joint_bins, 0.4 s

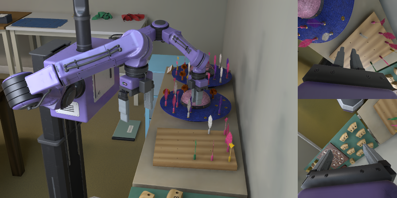R joints 163 65 46 108 72 134 -171, 402 -332 439, 0 0 -100, 39 92 0, 94. L joints 110 64 65 111 -56 -96 -58, 472 281 186, 0 0 -100, 74 -67 0, 22. Torso joints 755. Base. Camera 745 -1223 965, -29 84 -45, 95 32 0

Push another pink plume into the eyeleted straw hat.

128 128 128 128 128 128 128 255 128 128 128 127 128 128 127 60 128 128 128 94
